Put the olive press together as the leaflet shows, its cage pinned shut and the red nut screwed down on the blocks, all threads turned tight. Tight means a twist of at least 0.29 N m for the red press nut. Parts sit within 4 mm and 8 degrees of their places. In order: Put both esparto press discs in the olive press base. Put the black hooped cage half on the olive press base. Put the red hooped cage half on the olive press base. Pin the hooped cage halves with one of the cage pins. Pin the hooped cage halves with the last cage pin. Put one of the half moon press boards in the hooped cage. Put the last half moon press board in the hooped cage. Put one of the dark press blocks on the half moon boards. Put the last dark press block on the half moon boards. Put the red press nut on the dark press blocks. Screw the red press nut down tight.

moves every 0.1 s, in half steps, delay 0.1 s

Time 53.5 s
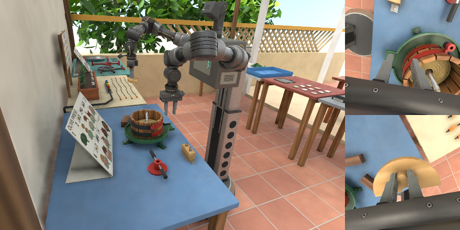C525 R432606614500600500498500600019e454518668 L504624499500600500407500463035e531528452

L561554435
L561558435
L560562436
L553558442
L543550455e553530476
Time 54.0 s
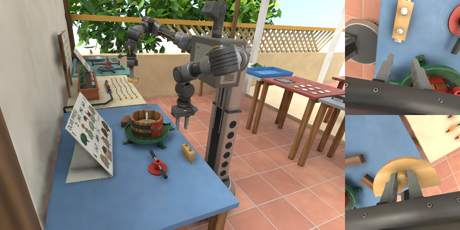C525 R431606614500600500498500600019e454518668 L519638482500600500407500463035e549540438

L528532472e534516486
L512514486e517508493
L502502496
hold
hold
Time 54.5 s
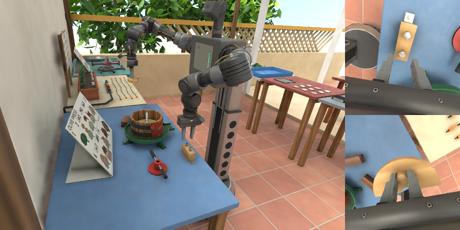C525 R431606614500600500498500600019e454518668 L525645476500600500407500463035e558545435

L502520501e495524502
L501542503e496544498
Re500502500 L501552503e496548500
L500544500e496534503
L500526500e496518503
